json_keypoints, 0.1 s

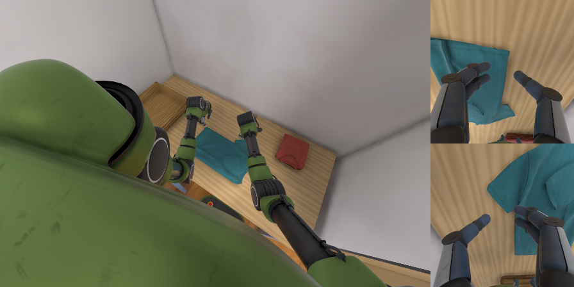R 587 139 122, 0 0 -100, -100 1 0, 40, tips 0 -29 145, 12 28 146, -12 28 146. L 536 405 121, 0 0 -100, 100 -1 0, 40, tips 0 29 145, 12 -28 147, -12 -28 147. Base. Camera 88 37 915, 38 25 -89, 55 -84 0
{"right": {"points": [586.7, 138.9, 241.5, 617.1, 138.6, 121.6, 556.8, 139.1, 121.5], "thumb": [0.0, -29.2, 145.3], "index": [11.5, 27.9, 146.3], "middle": [-11.5, 28.4, 146.3]}, "left": {"points": [535.9, 404.1, 241.5, 565.9, 404.4, 121.5, 505.9, 404.9, 121.5], "thumb": [0.0, 28.8, 145.4], "index": [11.5, -28.0, 146.8], "middle": [-11.5, -28.3, 146.6]}, "base": [0.0, 0.0, 0.000]}

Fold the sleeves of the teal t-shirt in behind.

{"right": {"points": [585.9, 138.7, 215.6, 616.5, 138.5, 95.7, 556.1, 139.0, 95.5], "thumb": [0.0, -29.2, 145.2], "index": [11.5, 27.7, 146.3], "middle": [-11.5, 28.5, 146.3]}, "left": {"points": [535.1, 403.9, 216.4, 565.3, 404.2, 96.4, 505.0, 404.7, 96.3], "thumb": [0.0, 28.8, 145.5], "index": [11.5, -27.9, 146.8], "middle": [-11.5, -28.4, 146.5]}, "base": [0.0, -0.2, 0.000]}
